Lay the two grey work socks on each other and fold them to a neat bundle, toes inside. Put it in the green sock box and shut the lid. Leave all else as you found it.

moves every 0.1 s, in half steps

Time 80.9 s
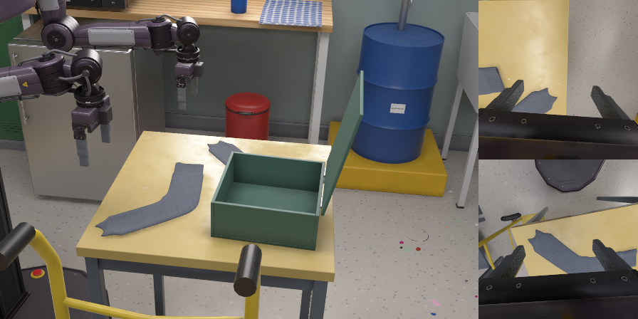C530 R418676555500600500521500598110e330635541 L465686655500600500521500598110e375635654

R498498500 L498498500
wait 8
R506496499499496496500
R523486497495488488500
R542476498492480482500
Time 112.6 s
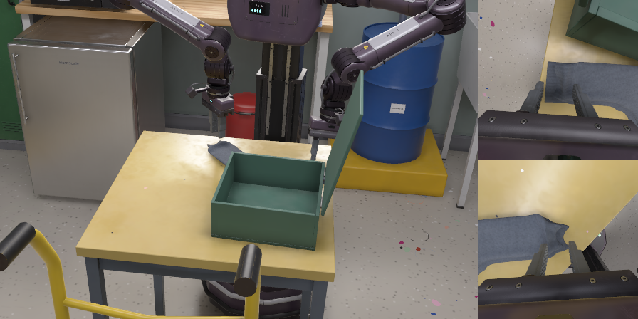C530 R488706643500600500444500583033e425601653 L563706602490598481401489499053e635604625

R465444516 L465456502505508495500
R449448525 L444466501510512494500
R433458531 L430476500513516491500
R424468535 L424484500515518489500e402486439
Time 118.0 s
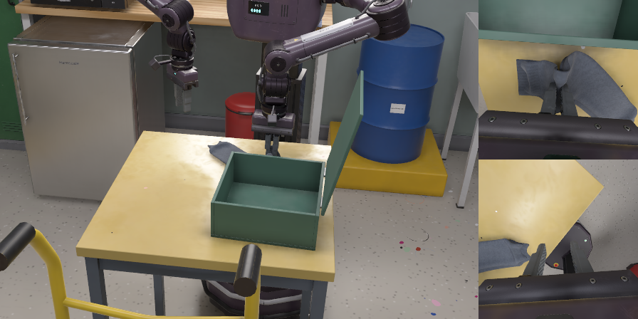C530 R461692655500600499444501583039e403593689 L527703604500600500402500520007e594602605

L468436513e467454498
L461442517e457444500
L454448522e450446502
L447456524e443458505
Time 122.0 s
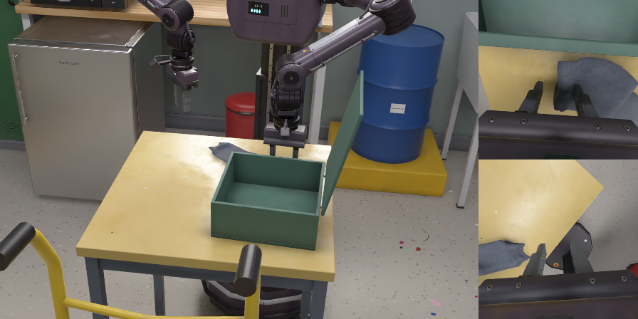C530 R461692655500600499444501583039e403593690 L535712602500600500402500519049e596599605

hold
hold
L502486500
L500472502500502500504
L490460508500506500500
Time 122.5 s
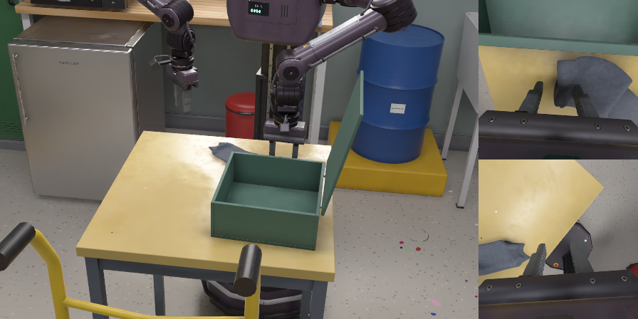C530 R461692655500600499444501583039e403593689 L535709601500600500402500520049e597597605

L477456517500514500507
L460462527500522500500
L446474536500530500500e448480496
L435482540500536500500
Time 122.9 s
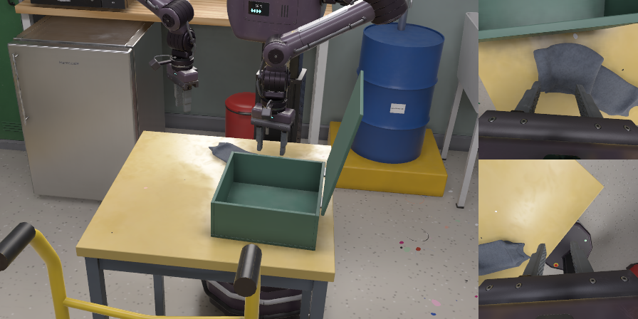C530 R461692655500600499444501583039e403593689 L525700608500600500408500539056e590593605

L432486543500536500500
L434490544500536500500
L436492544500538500500
L439494541500536500500
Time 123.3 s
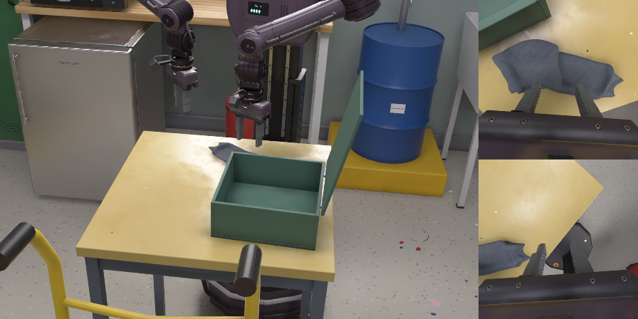C530 R461692655500600499444501583039e403593689 L510698617501600500422501563056e574592605

L444496536500532502500
L458498529500524502500
L475498519502514500500
L489498510502506500500
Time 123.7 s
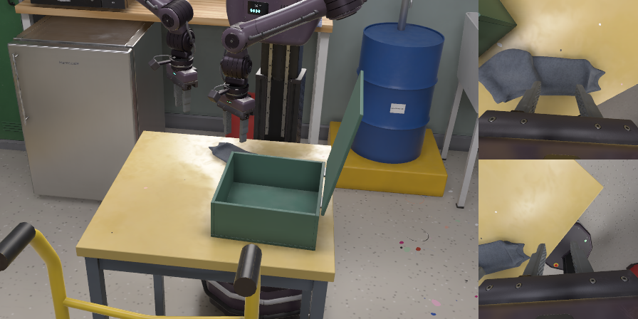C530 R461692656501600499444501583039e403593689 L501698622500600500433500574056e564592607

L499498504500502502500
hold
hold
hold
hold
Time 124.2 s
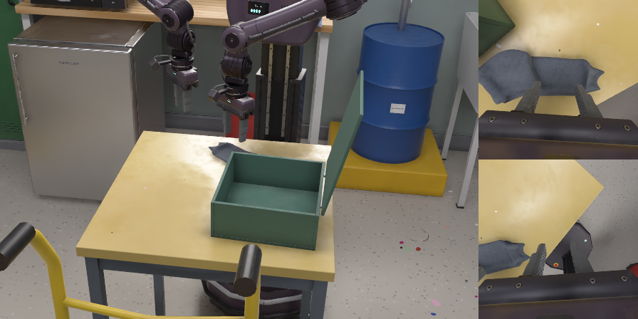C530 R461692656501600499444501583039e403593689 L501698622500600500434500575056e564592607

L502520507500492500500
L505542514500484500500
L506558518500478500500
L506566518500476500500e483542502
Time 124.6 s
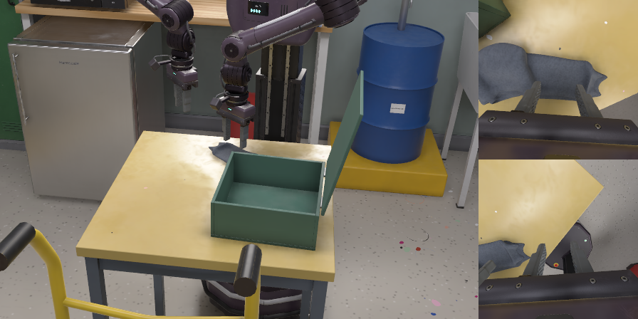C530 R461692656501600499444501583039e403593689 L501706625500600500426500567056e562598607

L503556513500484500500e483538504
L503538505e489526503
L501522502500502500500e493518502
L498510501500506502500e493506502
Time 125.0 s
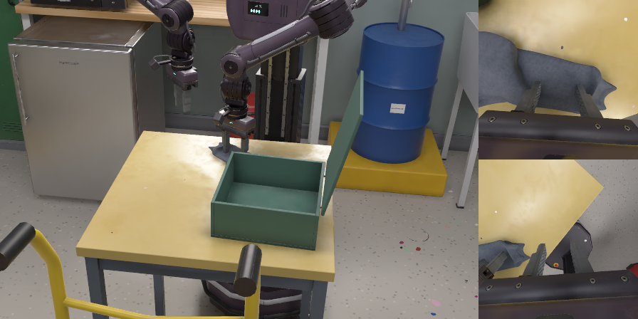C530 R461692655501600499444501583039e403593689 L501716626500600500422500562056e560604608

L495504505500510502500e489502503
L490504506500514500500
L486502505500516500500
L486500505500518500500
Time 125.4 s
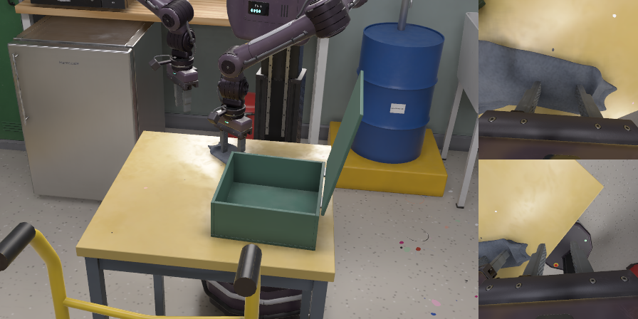C530 R461692656500600499444501583039e403593689 L500716627500600500427500568056e557604609

L491492504500514500500
L498482501500508500500
L508472492
L517468481
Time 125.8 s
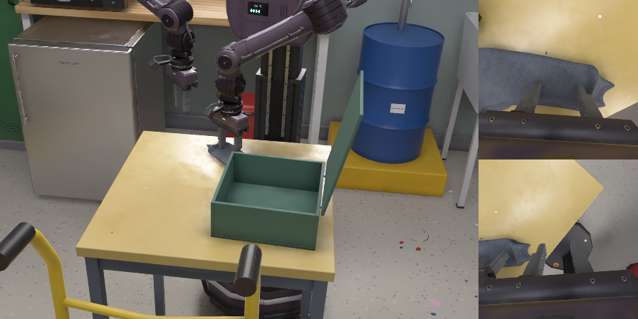C530 R461692655501600499444501583039e403593689 L498714627500600500433500574056e557601609

L519474480
L516482483
L509490490
hold
